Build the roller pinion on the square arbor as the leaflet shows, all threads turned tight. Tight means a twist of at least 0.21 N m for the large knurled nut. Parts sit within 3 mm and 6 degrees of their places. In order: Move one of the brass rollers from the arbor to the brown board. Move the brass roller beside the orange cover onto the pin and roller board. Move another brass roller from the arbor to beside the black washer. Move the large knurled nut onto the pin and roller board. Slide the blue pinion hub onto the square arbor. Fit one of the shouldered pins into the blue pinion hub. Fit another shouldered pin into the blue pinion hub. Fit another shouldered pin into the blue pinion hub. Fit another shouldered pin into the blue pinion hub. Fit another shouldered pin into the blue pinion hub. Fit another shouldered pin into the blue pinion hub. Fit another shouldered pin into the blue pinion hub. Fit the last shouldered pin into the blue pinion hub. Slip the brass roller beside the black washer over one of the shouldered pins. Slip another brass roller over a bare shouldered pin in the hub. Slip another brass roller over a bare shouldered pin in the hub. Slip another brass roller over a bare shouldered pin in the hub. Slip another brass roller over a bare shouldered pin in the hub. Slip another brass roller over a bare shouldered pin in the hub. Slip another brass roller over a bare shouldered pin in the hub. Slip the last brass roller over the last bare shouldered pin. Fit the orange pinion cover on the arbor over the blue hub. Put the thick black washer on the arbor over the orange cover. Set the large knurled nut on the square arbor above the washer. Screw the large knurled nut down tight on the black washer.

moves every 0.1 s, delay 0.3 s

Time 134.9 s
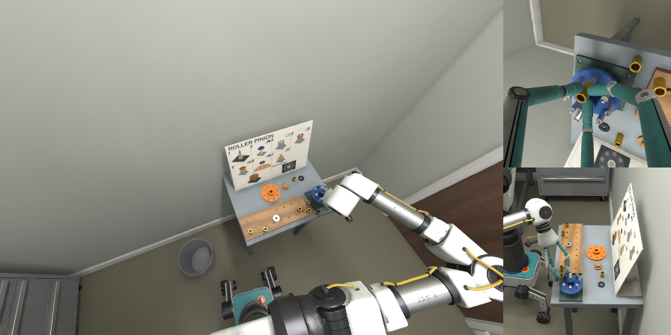C559 R588705334525588539403526505010t500487699i506504699m488508700e642634254

R498507499
R499506499
R499506499
R499506499
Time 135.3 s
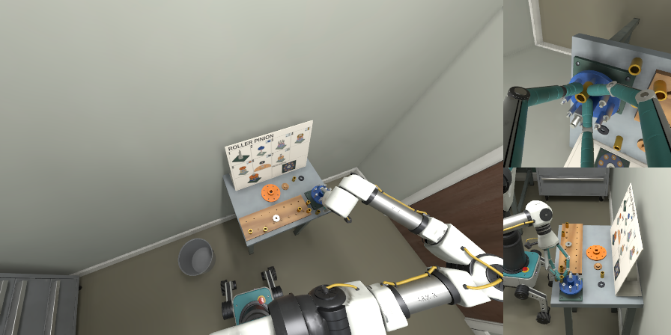C559 R588708334525588539403526505010t500487699i506504699m488508700e642635255

R498506499
R498506499
hold
hold
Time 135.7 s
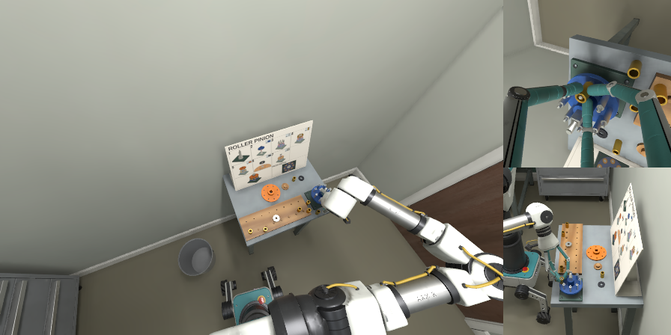C559 R588710334525588539403526505010t500487699i506504699m488508700e642635255

hold
hold
Rt500504499i499500500m505495498
R499498500t500499500i501500500m499500500
